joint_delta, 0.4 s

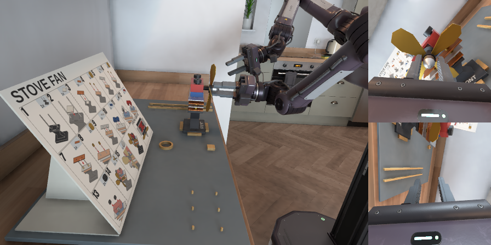R joints 133 40 -147 126 -10 -44 -143, 582 -116 204, 89 24 -40, 35 23 91, 34. L joints 94 21 -140 97 57 -72 -154, 654 64 164, 100 -3 1, -1 -56 -83, 31. Torso joints 775. Base. Camera 757 853 381, 0 -91 -40, -100 -2 5

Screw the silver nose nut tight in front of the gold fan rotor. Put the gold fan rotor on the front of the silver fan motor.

R501500500501499500501500 L436529570492555539621500 B500500500
